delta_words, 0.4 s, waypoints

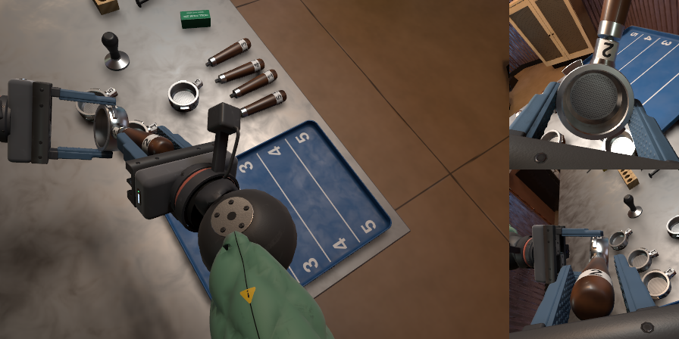R -95 403 222, -59 42 69, 81 36 47, 42. L -175 485 285, 94 32 15, -7 59 -80, 69. Camera 708, 10 90 42, 99 -11 0

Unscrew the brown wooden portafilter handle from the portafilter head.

R down 1 tipaway 0 close 41 L right 1 up 1 tipaway 0 close 10
